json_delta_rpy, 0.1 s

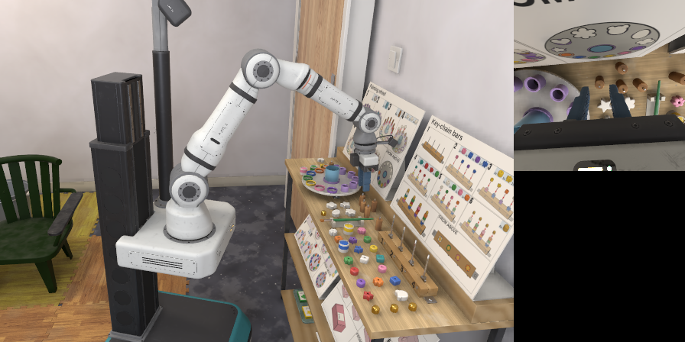R 612 215 77, 10 3 -99, 31 -95 0, 30. Base. Camera 473 -1038 655, -16 90 -41, 98 18 2

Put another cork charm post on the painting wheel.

{"arm": {"position": {"x": -0.4, "y": -0.2, "z": -0.9}}}
